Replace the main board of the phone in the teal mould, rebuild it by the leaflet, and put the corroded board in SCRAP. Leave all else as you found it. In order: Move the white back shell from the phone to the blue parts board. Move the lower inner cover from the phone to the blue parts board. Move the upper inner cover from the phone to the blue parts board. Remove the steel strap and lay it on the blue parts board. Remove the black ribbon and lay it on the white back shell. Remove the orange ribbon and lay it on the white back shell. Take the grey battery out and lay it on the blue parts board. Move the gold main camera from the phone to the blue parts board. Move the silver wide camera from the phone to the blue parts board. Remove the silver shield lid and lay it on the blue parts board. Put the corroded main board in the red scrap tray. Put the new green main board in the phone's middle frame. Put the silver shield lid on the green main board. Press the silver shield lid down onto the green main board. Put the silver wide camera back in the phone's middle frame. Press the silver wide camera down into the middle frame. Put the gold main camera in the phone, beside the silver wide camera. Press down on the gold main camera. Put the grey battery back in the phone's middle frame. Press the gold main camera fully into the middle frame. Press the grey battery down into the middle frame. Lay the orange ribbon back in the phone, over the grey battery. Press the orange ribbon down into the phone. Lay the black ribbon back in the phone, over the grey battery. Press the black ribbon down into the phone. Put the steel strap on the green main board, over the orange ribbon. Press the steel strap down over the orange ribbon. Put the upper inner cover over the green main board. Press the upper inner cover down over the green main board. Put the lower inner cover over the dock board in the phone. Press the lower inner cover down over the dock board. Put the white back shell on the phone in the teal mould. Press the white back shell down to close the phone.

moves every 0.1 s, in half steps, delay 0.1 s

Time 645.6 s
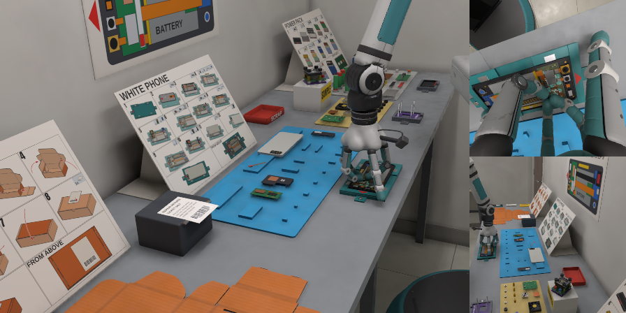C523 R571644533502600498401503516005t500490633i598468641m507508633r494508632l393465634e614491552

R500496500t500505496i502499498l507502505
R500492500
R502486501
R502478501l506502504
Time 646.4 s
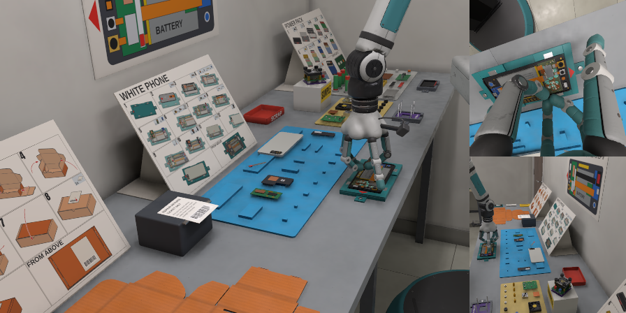C523 R570636533501600497401502515005t500490633i596469643m507508633r493508633l401468640e619487554

Ri503499498
Rl502501501
hold
hold
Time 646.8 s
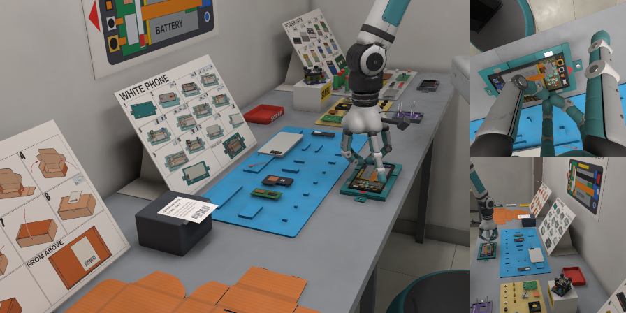C523 R571633533502600497401502515005t500490633i600468640m507508633r493508633l405469642e622485555

Rl502501501
Rl503501502
hold
Rl503501501
Rm496496496l501500500
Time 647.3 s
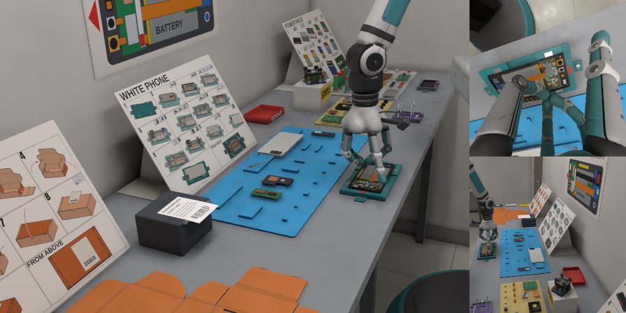C523 R571633533502600497401502515005t500490633i600468640m507508633r493508633l406470643e622485555

R499498504r503496496l501500500
R487498517r504496496l503501501
R471498535502498501500
R455498556504498501500
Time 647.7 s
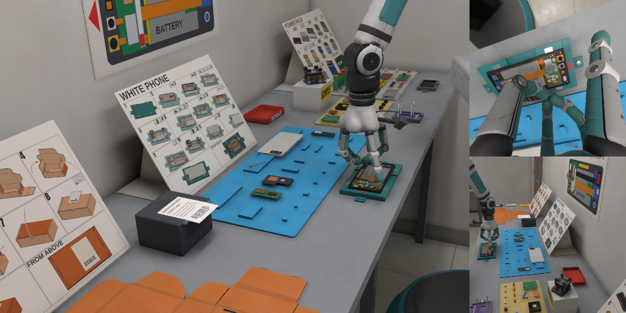C523 R568633535502600497401502515005t500490633i600468640m507508633r493508633l409470644e621486556

R439498572504498501500
R427498585506498500500
R424498590506498500500t500505496
R421498592506498502500
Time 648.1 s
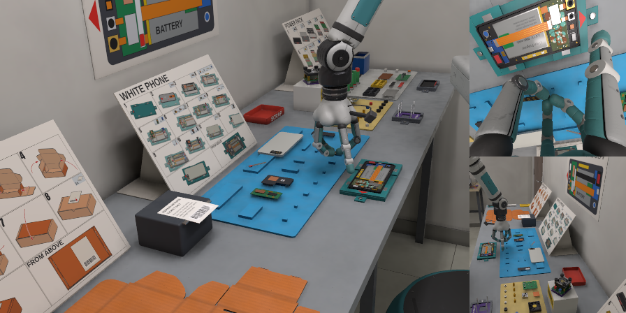C523 R554633552502600500401502514005t500490633i600467640m507508633r493508633l410471645e615489561

R421498594508498502500
R421498594508496502500
R421500592508496502500
R427504587506498500500
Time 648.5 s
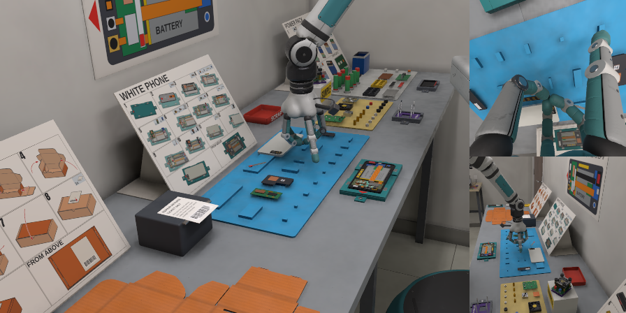C523 R536633572501600505401501511005t500490633i600467640m507508633r493508633l410471645e606495569

R436512577506498502500
R456528552
R480540527504500501500
R493532510
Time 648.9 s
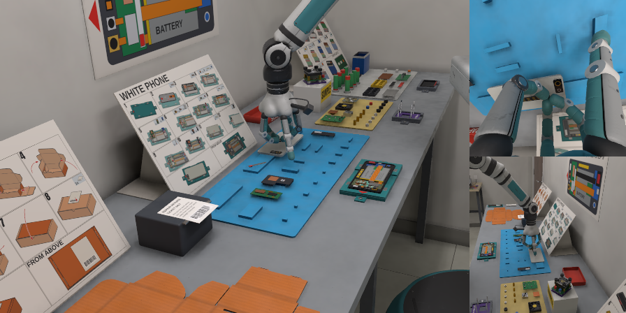C523 R524638586501600508401501510005t500490633i600467640m507508633r493508633l410471645e598504576

R499518502t500504497m497497497r504497497
R502510501
R504508501
hold
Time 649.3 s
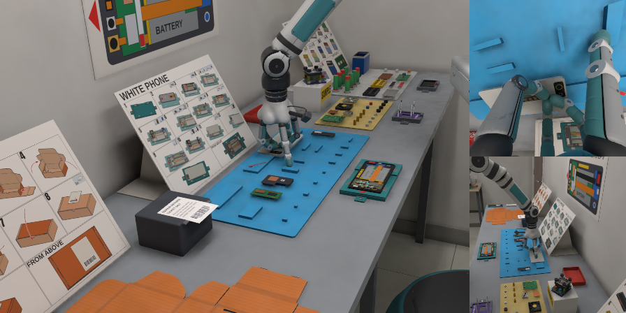C523 R523642587501600509401500510005t500490633i600467640m507508633r493508633l410471644e595508577

Rm496496496r504496496
hold
Rt500505496
Rt500504497i501500499m497497497r504497497
R504504499t500501499i499500500m499499499r501499499l501500500
Rt500499500i501500500m500501500r500501500l501500500
Rm501501500l500500501
Rt500498500i501500500r499501500l500500501
Ri499500501m501501500r499501500
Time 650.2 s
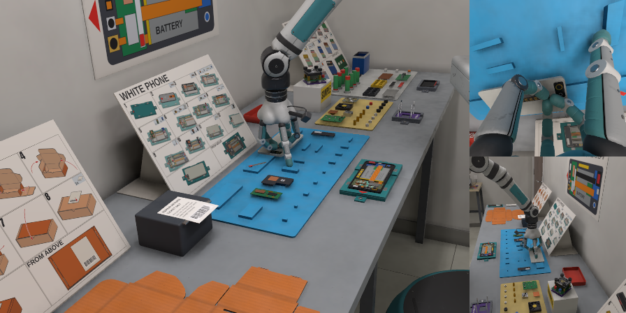C523 R523642587501600508401501510006t500490633i601467639m507509633r493509633l409470644e595508577

Rt500497500i501500500m502503500r498503500l501500500
Rt500495500i502499498m502504500r497504500l494498496
Ri505498496r498504500l491497494
Ri513496489r499502500l487496492
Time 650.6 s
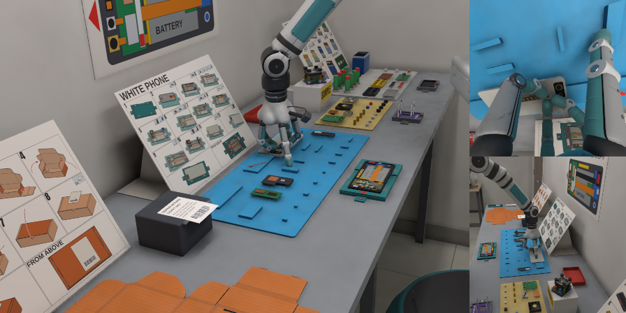C523 R523642587501600509401500510012t500486633i601467639m509511633r491511633l407470643e595508577

Ri512496490l484495488
R502494499i511497490m500501499l488496491
R502486499
R502476501i504499496
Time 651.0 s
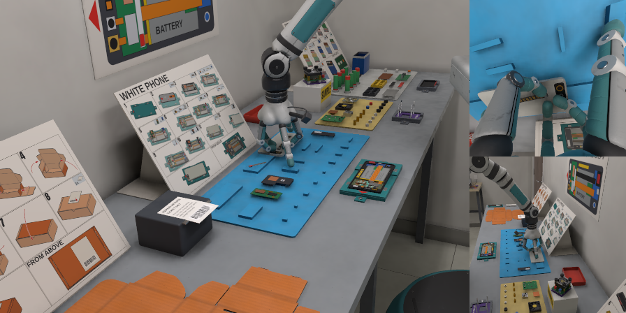C523 R523643587501600508401500510017t500483633i611464631m510513633r490513633l390465632e595508577

R505466497i501500499
R520456481498500501500i499500501
R540456462
R560472438498502499500l500500499
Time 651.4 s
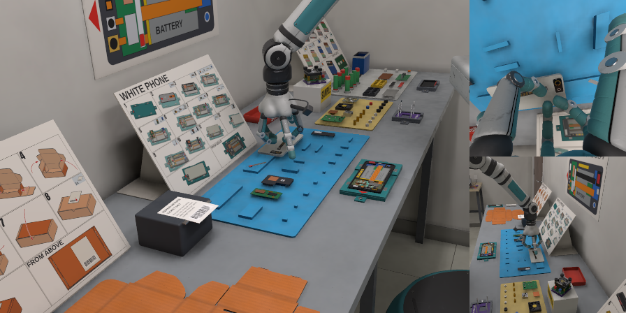C523 R525636585501600508401500510017t500483633i614463628m510514632r490513633l388464630e599503576

R575490420496502499500
R581498413496502501500
R583498414496502501500l496499496
R583498414496502501500l496499496
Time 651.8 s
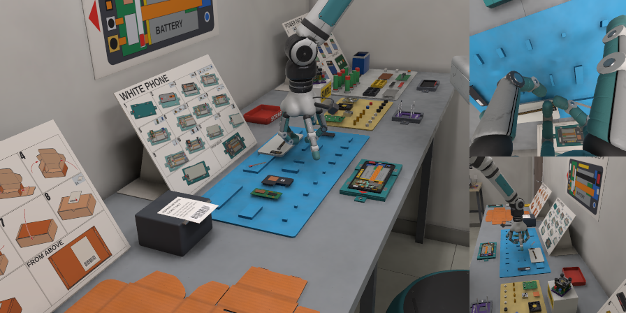C523 R540633569500600506401499512017t500483633i613463629m510514632r490513633l391465632e608494568

R583498414494504500500
R584498412
R583498414494502498500
R577498420
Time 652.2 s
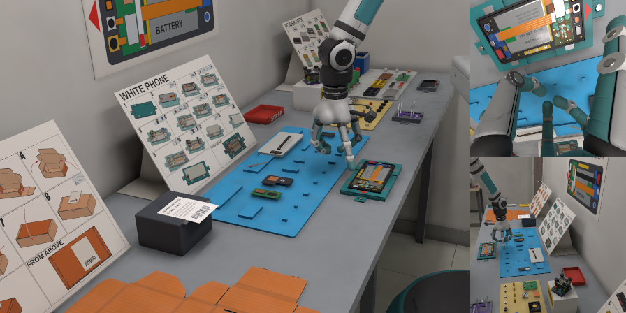C523 R558632549500600503401499514017t500483633i613463629m510514632r490513633l390465632e617487560

R568500430496502499500
R554504445496502499500
R536506463
R518504482
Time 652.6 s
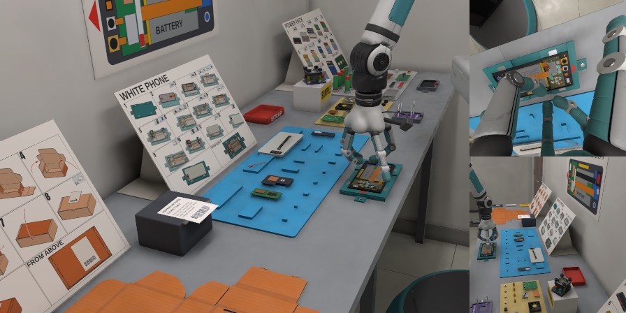C523 R573633533500600501401500515017t500483633i613463629m510514632r490513633l390465632e624485554

R507502496498500499500
hold
hold
hold
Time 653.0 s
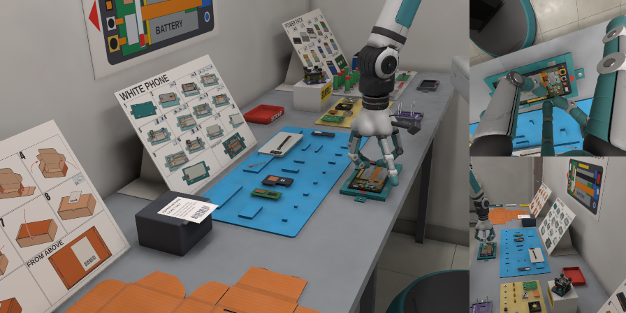C523 R575634531500600500401500515017t500483633i613463629m510514632r490513633l390465632e624485553

hold
hold
R501514502
R501530502
R502538501
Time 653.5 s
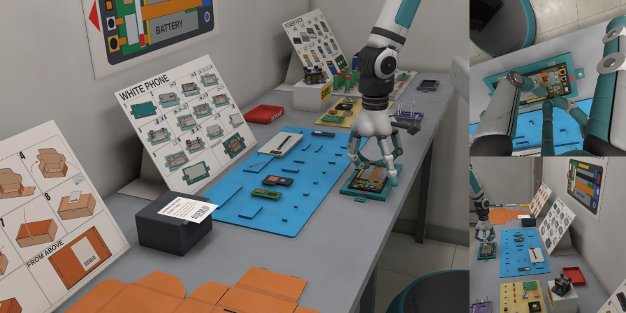C523 R575635531500600500401500515017t500483633i613463629m510514632r490513633l390465632e623485552

R502536501
R501526502
R503516503
R502510501
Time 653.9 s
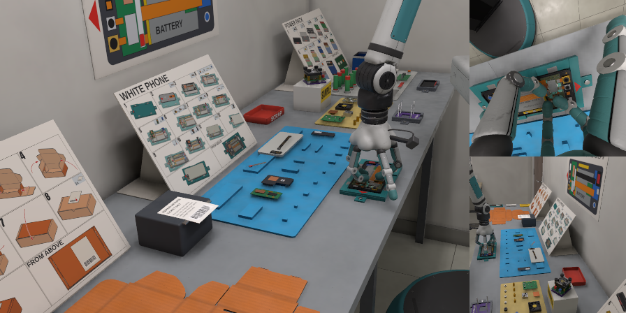C523 R575643531501600500401500515017t500483633i613463629m510514632r490513633l390465632e617490550

R502508501
hold
hold
Rt500501501m499499501r501499501l497499497
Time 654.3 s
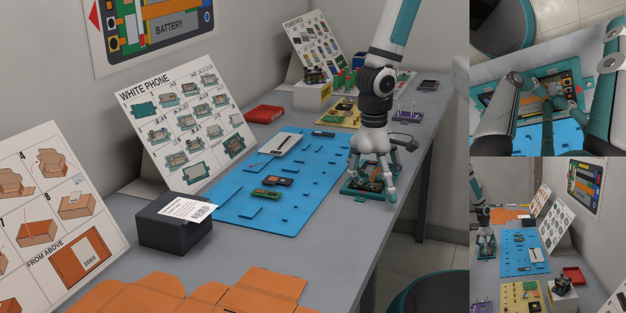C523 R575644531500600500401500515017t500484632i613463629m510514632r490513632l390465632e616491549

R501500502t500504501m498496501r503497501
hold
R504500501t500505500m497496500r503496500
Rt500499500m500500499r503496500
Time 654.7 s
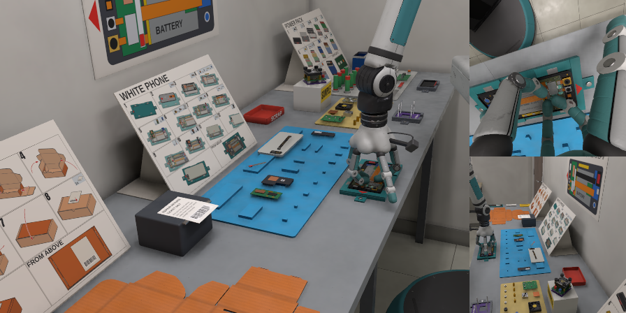C523 R575644531500600500401500515011t500486633i613463629m508511633r492510633l390465632e616490549

Rt500501499m499499499r501498499
Rt500504497i497501503m498498498r503496497l499499498
Rt500507495i494502505m496495496r503496495l502500502
Rt500508495i494502505m496495496r504495495l505501504
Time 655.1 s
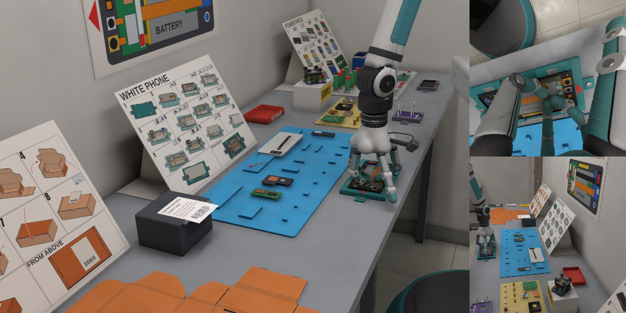C523 R575644531500600500401500515008t500487633i612464630m507509632r493509633l391465633e616490549

Ri494502505l506502505
R501500502i494502505l507502505
R501500502498500501500i494502505
Ri494502504l507502505
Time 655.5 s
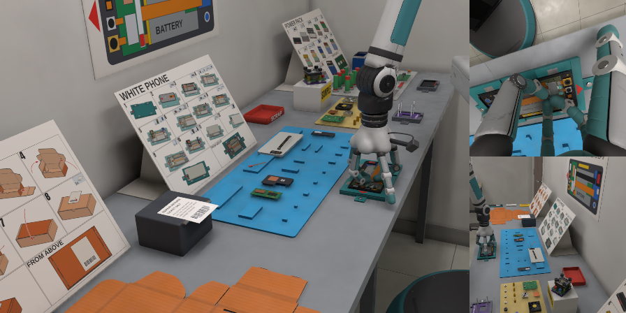C523 R575644531500600501401500515007t500488632i604466637m507509632r493509632l393465635e616490549

R502498501i494502504l506502505
R502496501i495502504
R502496501i494502504
R502496501i496501502l506502505
